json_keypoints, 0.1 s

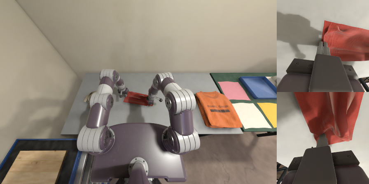R 428 -124 815, 0 0 -100, 98 -20 0, 0. L 521 140 818, -1 -12 -99, -22 -97 12, 3. Base. Head 0 57. Camera 12 0 1686, 54 0 -84, 0 -100 0
{"right": {"points": [428.5, -123.5, 934.5, 418.2, -121.7, 814.6, 437.8, -125.8, 814.5]}, "left": {"points": [521.5, 154.5, 937.3, 518.1, 129.4, 819.5, 523.1, 151.4, 816.8]}, "base": [0.0, 0.0, 0.000], "head": [-0.002, 1.002]}

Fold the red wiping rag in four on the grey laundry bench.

{"right": {"points": [428.7, -126.8, 933.7, 418.2, -125.3, 813.8, 437.8, -129.4, 813.7]}, "left": {"points": [520.1, 154.1, 932.7, 516.3, 130.6, 814.6, 520.7, 149.9, 812.3]}}
